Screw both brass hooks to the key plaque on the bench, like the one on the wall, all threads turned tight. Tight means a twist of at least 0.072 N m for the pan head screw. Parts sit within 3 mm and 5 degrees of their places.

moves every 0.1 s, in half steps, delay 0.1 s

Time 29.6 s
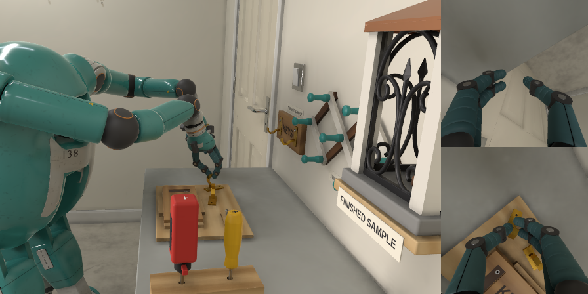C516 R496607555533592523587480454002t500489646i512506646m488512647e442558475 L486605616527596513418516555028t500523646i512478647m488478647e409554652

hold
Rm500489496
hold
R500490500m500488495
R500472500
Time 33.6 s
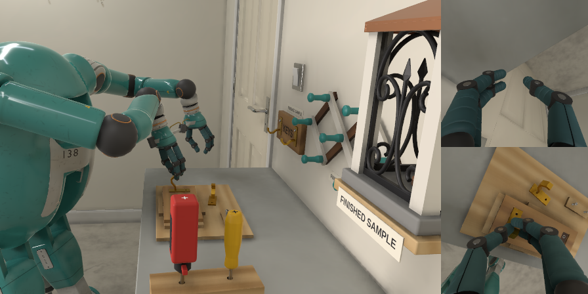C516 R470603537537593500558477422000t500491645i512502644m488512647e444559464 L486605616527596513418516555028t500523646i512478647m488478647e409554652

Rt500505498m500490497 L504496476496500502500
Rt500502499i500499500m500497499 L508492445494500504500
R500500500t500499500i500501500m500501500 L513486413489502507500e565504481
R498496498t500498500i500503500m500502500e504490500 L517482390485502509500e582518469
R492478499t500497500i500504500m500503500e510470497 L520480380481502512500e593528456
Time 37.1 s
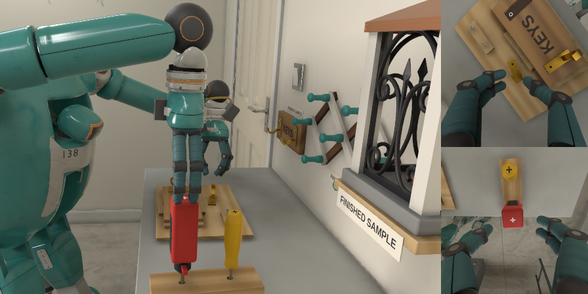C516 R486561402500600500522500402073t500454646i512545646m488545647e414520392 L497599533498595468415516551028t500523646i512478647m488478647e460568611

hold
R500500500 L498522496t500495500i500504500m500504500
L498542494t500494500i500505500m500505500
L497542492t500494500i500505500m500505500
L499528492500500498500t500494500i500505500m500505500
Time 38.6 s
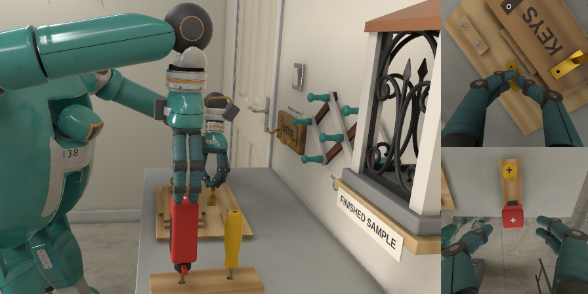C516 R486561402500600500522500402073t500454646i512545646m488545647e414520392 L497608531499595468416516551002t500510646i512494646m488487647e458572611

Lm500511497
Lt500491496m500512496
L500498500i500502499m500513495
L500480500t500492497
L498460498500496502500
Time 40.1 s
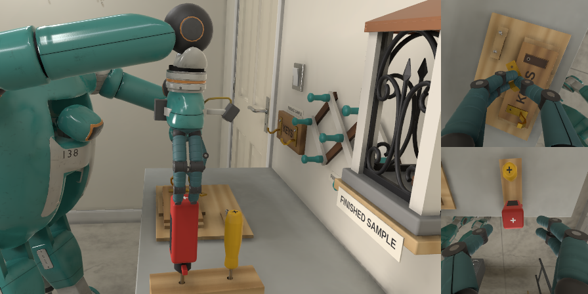C516 R486561402500600500522500402073t500454646i512545646m488545647e414520392 L484594509526595480413514453000t500507645i512497644m488486647e470564594

L470500456494436504500e529448433
L475498458494442502500e523446434
L477504462496450502500e517454438
L479510468496456502500e510464445
L486522481496464500500e503488464
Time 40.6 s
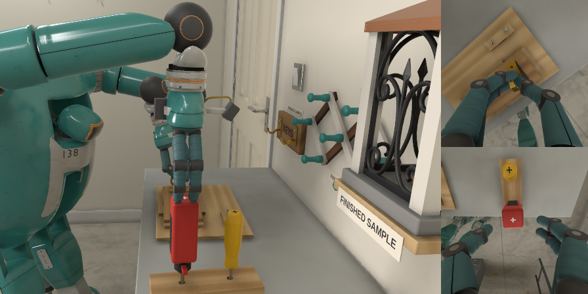C516 R486561402500600500522500402073t500454646i512545646m488545647e414520392 L477594498532594492450510414000t500507645i512497644m488486647e477550576

L493526493496472500500e500496480
L498526498498484500500e501498492
L500518498e502494498
L500510500e500496502
L500504500e500498502
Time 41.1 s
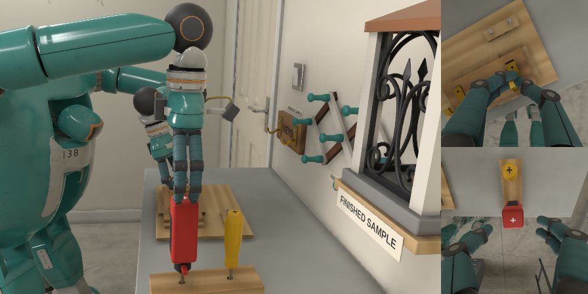C516 R486561402500600500522500402073t500454646i512545646m488545647e414520392 L476600496534594496466509406000t500507646i512497644m488486647e477548570

hold
hold
L500500500502498502500
L500502498506496502500
L502502496506496502500
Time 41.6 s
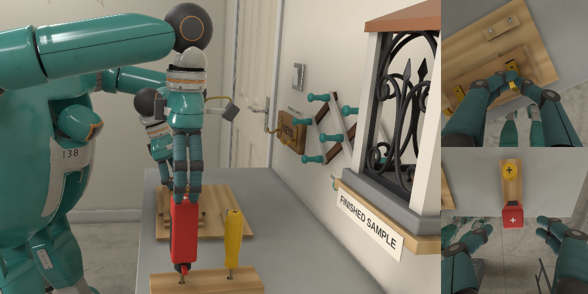C516 R486561402500600500522500402073t500454646i512545646m488545647e414520392 L476601496533594498467509406000t500507646i512497644m488486647e477547570

L502504496504496500500
L500504498502498500500
L500506500
L502504502
L504502504
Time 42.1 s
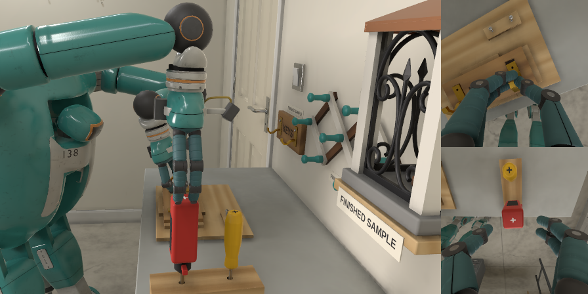C516 R486561402500600500522500402073t500454646i512545646m488545647e414520392 L476602496533594501469512406000t500507646i512497644m488486647e477548567

L504500506
L504500504502500500500
L506500500506500502500
L504502496510500501500
L501504492514500501500t500493497m500514494
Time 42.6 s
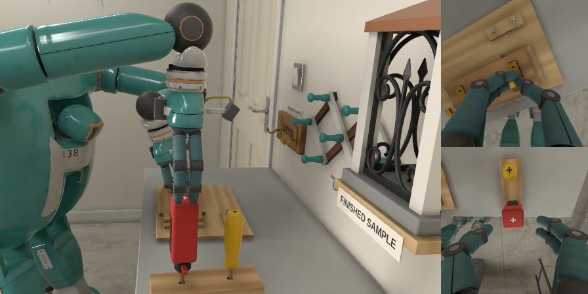C516 R486561402500600500522500402073t500454646i512545646m488545647e414520392 L477602497532595504469515406000t500507645i512497644m488486647e477548567

L499504490514500503500e499480464
L497504492510500501500e500476472
L496502496506500500500e501482484
Le501492492
hold
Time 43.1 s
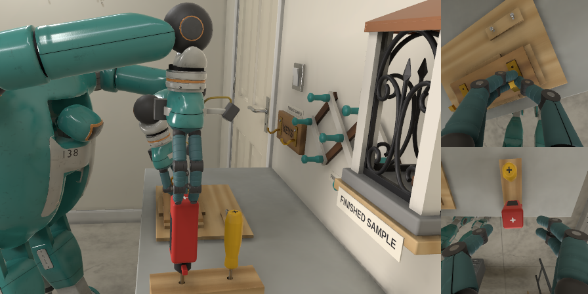C516 R486561402500600500522500402073t500454646i512545646m488545647e414520392 L477603495532594513469523408000t500507646i512497644m488486647e477543560

hold
hold
Lt500496499i500501500m500507498
Lt500499500i500501500m500501500
L500500500t500502500i500498500m500499500
L500496500t500503500i500497500m500497500
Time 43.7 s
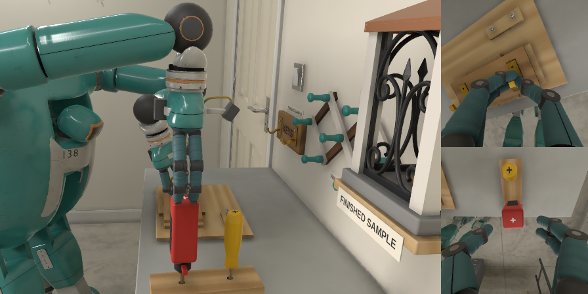C516 R486561402500600500522500402073t500454646i512545646m488545647e414520392 L477603495532594513469523408000t500508646i512497645m488485648e477543559

L500478496t500504499i500495500m500497499e502472496
L507466491498500502500t500509499i500490501m500493499e502452496
L549486486497500512500i500490501m500496499e503472510
L593518484494500523500i500492501m500500499
L611532485492502529500t500502500i500495501m500503500
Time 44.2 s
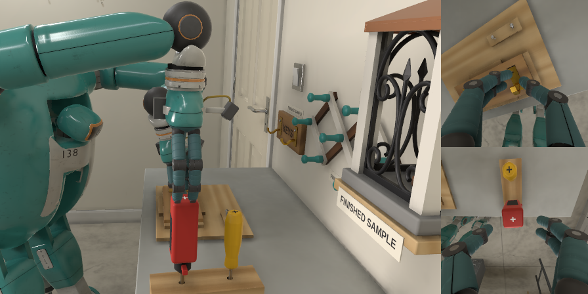C516 R486561402500600500522500402073t500454646i512545646m488545647e414520392 L484600493525596511468519407017t500517645i512487645m488480647e478537560

L607530485490502527500
L589530487490502523500
L571532490491502519500
L552534494495502512500
L534534495497500508500
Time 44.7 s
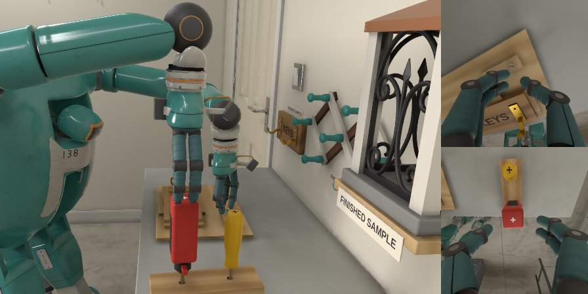C516 R486561402500600499522500402073t500454646i512545646m488545647e414520392 L508608490503600503464504407018t500518645i512484646m488483647e477543557

L516522497
hold
hold
hold
hold
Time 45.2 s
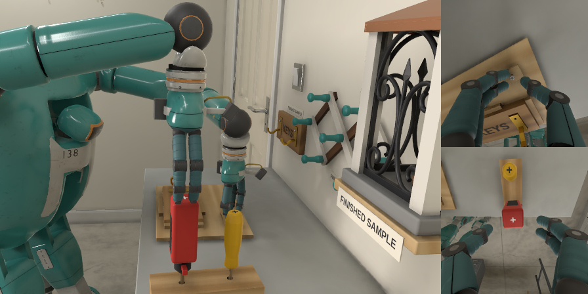C516 R486561402500600500522500402073t500454646i512545646m488545647e414520392 L511612489501600502464502407018t500518645i512484646m488483647e476546553

L494480500498500498500
L486454503496500496500
L476426504494500495500
L462414507492500495500
L437420511491500491500
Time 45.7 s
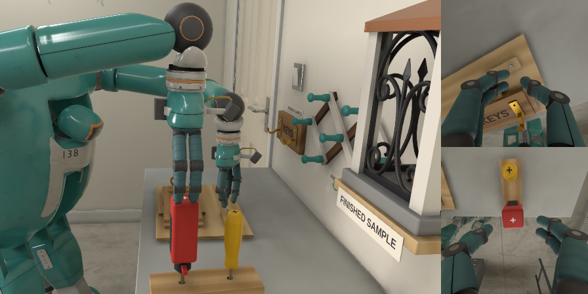C516 R486561402500600500522500402073t500454646i512545646m488545647e414520392 L507600490504600498464500407018t500518645i512484646m488483647e477541559

L411440515489500491500
L395470519487500491500
L387494519487500489500
L387508519487500491500
L397516516489500493500
